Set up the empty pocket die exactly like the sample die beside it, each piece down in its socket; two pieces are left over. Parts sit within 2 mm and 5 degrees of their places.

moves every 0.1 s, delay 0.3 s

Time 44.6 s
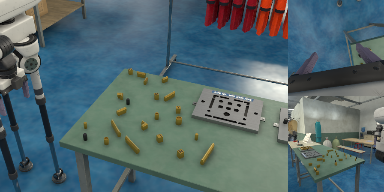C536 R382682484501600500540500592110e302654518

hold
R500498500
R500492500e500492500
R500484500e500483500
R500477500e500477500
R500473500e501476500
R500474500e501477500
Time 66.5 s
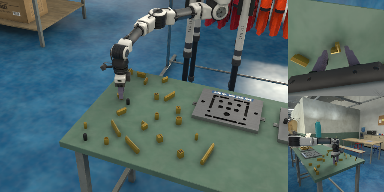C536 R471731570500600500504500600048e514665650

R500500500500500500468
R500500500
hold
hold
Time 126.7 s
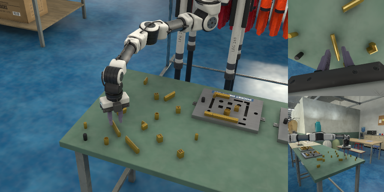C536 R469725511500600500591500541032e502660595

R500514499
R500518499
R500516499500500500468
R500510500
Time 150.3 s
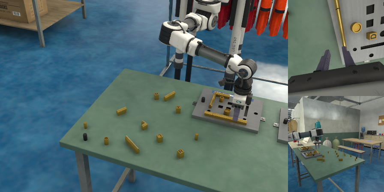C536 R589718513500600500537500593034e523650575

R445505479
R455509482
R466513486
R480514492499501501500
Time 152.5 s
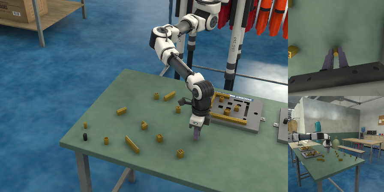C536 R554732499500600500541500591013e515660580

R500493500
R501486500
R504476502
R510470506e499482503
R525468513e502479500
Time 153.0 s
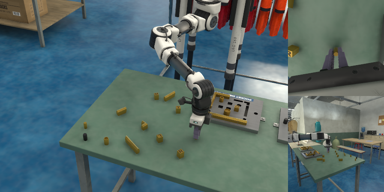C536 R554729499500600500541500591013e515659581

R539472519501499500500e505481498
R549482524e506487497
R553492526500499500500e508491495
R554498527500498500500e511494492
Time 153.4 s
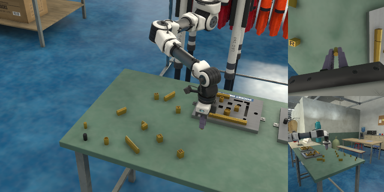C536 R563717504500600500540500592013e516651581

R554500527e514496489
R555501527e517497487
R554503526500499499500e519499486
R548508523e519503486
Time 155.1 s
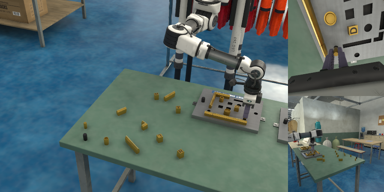C536 R610726528500600500536500593013e531653570

R500505500
R500504500
R500504500
R500504500
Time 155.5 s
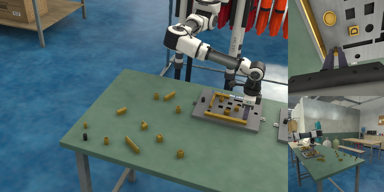C536 R610728528500600500536500593013e531654570

hold
hold
R500501500500500500510
R500501500500500500507
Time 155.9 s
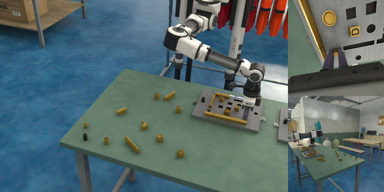C536 R610730528500600500536500593013e531655570

hold
hold
R500500500
hold
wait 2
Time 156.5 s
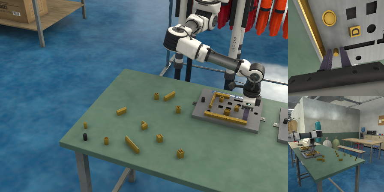C536 R610730528500600500536500593020e531655570

hold
R500492500e502491500
R498484500500501500528e499488502
R489476499e491488507
R475474498500503500500e483487513
R456479495500505500500e473487521
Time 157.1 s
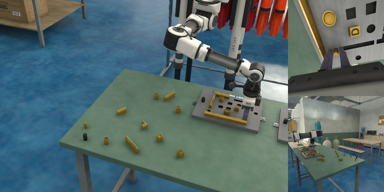C536 R610728528500600500537500593020e531652570

R442488494501506500500e466493527
R435495493501507500500e464499530
R434499493500507500500e467499531
R434500493500507500500
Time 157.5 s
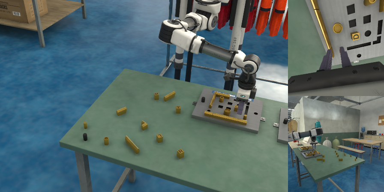C536 R597718526500600500541500591038e520648578

R435500494500507501500
R435500494500507501500e479501526
R434500493500507500500e481500526
R434500493500507500500e484502523
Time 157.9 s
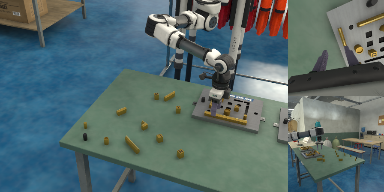C536 R569717523501600500551500586048e506649591

R434500493500507500500e487502520
R434500493500507501500e490502516
R435500493500507501500e492504513
R438502493500507500500e494506510
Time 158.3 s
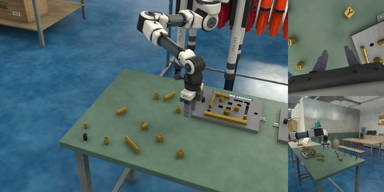C536 R540717519501600500559499581048e499649602

R443505494499506500500e496507505
R453509495499505501500e498507501
R465513496500504501500
R479514497
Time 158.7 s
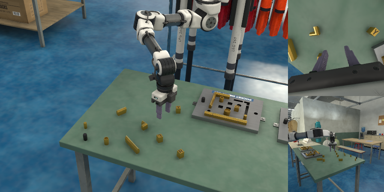C536 R513718516501600500567499574048e496652606

R490514499
R496508500
hold
hold
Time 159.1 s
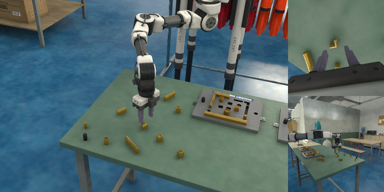C536 R500723515501600500571499571048e496655605

R501500500500501500500
hold
hold
R500504499500501500500
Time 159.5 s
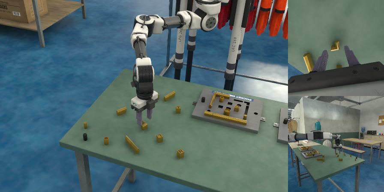C536 R499725515500600500571500571048e496656605

R500508498500502500500
R500512499500502500500
R499514500
R499513500
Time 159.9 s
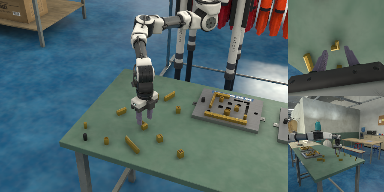C536 R499726514500600500572500570048e496657605

R500510500500500500460
R501506500500500500460
R500502500500500500460
hold
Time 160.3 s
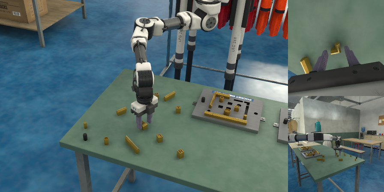C536 R499731514500600500573500569048e496660604

R500500500500500500460
R500500500499500500471
hold
R500500500500500500500
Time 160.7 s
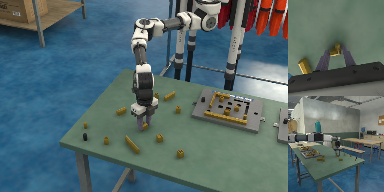C536 R499732514500600500573500569028e496660604

hold
hold
hold
hold
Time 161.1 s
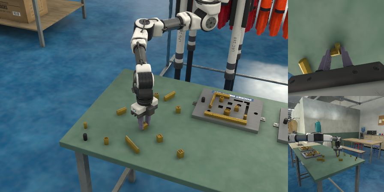C536 R499732514500600500573500569027e496660604

R500493500e500493501
R501485500e500490501
R506474502e500483502
R514467505500499500500
R531466510500497500500
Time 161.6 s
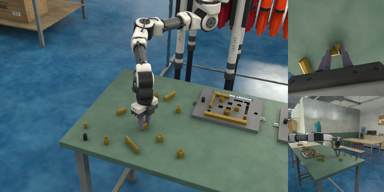C536 R499729514500600500573500569027e496658605

R547473516501495500500
R558484519501494500500e499484507
R562493521501493499500e500489503
R564499521500493499500e502493498
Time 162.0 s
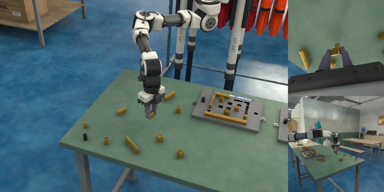C536 R512716518500600500570501571027e495650608

R564501521500493499500e504495494
R565500521500494500500e506495490
R565500521501494500500e509497484
R564500521501493499500e512497480
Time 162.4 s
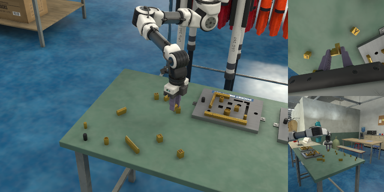C536 R538715528500600499562501578027e496646608

R564500521501493499500e514495478
R564500521500493500500e517496474
R564500521500493500500e522496470
R563500521500494499500e526498468
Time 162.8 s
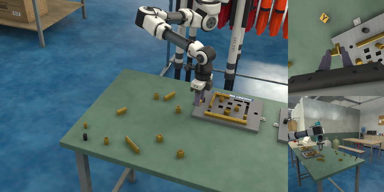C536 R566715537500600500555500584027e501644600

R563500521500494499500e531498466
R563500521500493500500e535500464
R562502520500493500500e539500464
R556507518500494499500e540502468
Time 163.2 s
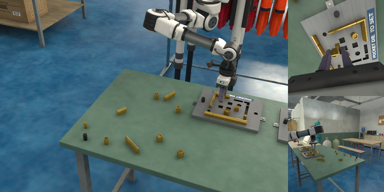C536 R593715546500600500547500589027e512643587

R547513515500495499500e536506473
R532519511e525511481
R519522506500498500500e516512487
R507519503e509510493
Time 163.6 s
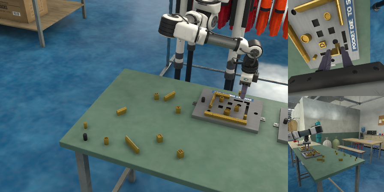C536 R617718555500600500538500592027e529644573

R502512501e503506497
R500506500e498503500
Re500501500
hold
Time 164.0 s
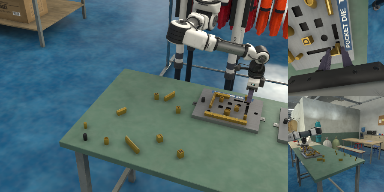C536 R622726556500600500537500593027e534648569

hold
R500500500
R499501501
R499502501
R500503501
R500504500
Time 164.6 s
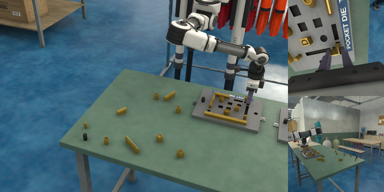C536 R622726556500600500537500593027e533648569

R500505500
R500505500
R500504500
R500503500
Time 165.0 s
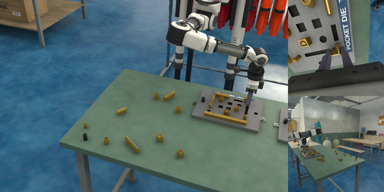C536 R621728557500600500537500593027e533649569

hold
hold
R500501500500500500510
R500501500500500500507
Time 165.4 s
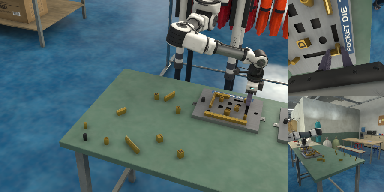C536 R621730557500600500537500593027e534650569

hold
hold
hold
hold
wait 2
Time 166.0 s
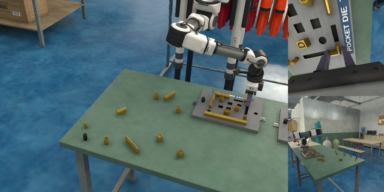C536 R621730557500600500537500593034e534650569

R500492500
R498484500500501500506
R489476501500503500500e490485509
R477474503500507500500e479482517
R459479506500512500500e463484529
R445487508500516500500e452488540
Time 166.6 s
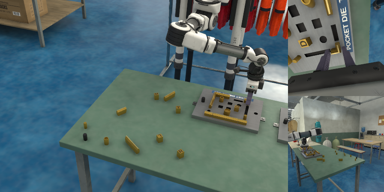C536 R621725557500600500538500593034e531647571

R437494509501518500500e449493548
R436498510501518500500e452495553
R436500510500518500500e458496557
R437500509500518500500e462497560
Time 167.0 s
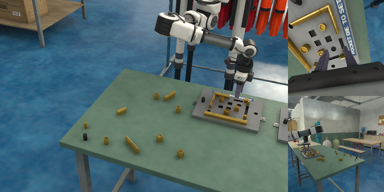C536 R602717559500600499555500584040e513641586

R436500509500518500500e468499562
R436500509501519501500e474498561
R436500509501519501500e481498559
R437500509500518501500e486499558
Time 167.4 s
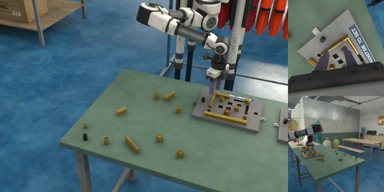C536 R574717562501600500575500566040e496640612

R437500509500518500500e490500556
R437501509500518500500e494502551
R439503509500517500500e498501543
R445505508500516501500
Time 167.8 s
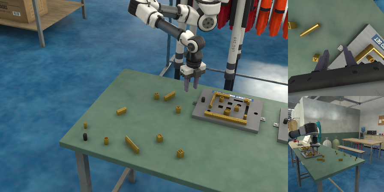C536 R546717566500600500590500543040e489640638

R455509506500513501500
R465513504500510501500
R478514502500506500500
R490513501500503500500
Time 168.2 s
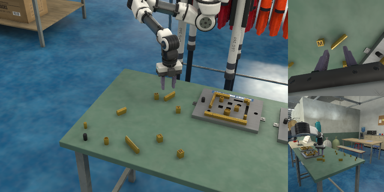C536 R521719569500600500598500520040e488642653

R497508501
hold
hold
R500507500500499500500e500500498
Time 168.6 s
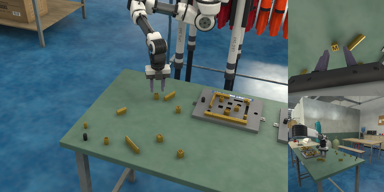C536 R513724570501600500599499512040e487646655

R499514500500497500500
R499517500500496500500
R500515500500496500460
R501510500
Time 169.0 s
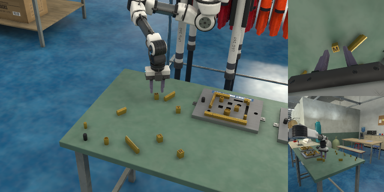C536 R513727570500600500599500513040e487646655

R500504500500499500500
hold
R500500500
hold
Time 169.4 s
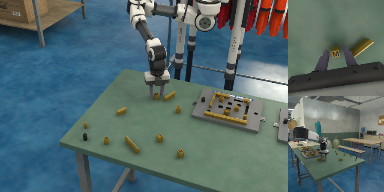C536 R513732570500600500598500517035e486649654

hold
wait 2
R500493500
R501485500500499500500
R505475499500495501500
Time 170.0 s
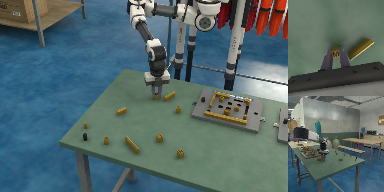C536 R513732570500600500598500518019e486649654

R512468498500489500500e504481497
R525468495500478500500
R537474494500469500500
R543484493500464500500e501494476
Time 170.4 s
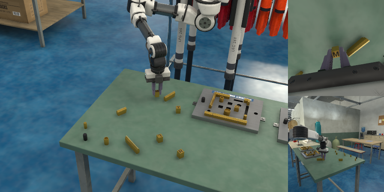C536 R515724570500600500597500523019e487644654

R544492492501462500500
R544497492500462500500
R544500492500463499500e501504467
R543500493500463499500e504503464
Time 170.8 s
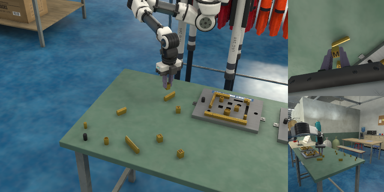C536 R530715568499600500577500564019e488641645

R543499493500463500500e505504462
R543500492500463500500e507505460
R544500492500463500500e510504458
R544500492500462499500e513504458
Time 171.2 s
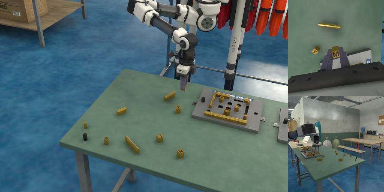C536 R549714565500600500531500595019e489642629

R544500493500462499500e515505458
R543500493500463499500e518506458
R543500492500463500500e520506458
R543501492499463500500e525507458
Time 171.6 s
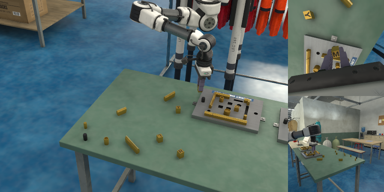C536 R568714561500600500475500597019e495644611

R543503492499463500500e527505460
R540507493500466499500e527507464
R535512495500471499500
R523518496500480499500
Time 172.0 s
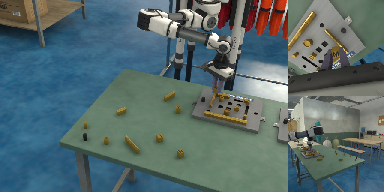C536 R587715559499600499428500569019e506647593

R512523498500489500500
R504519499
R501512500
R500505500
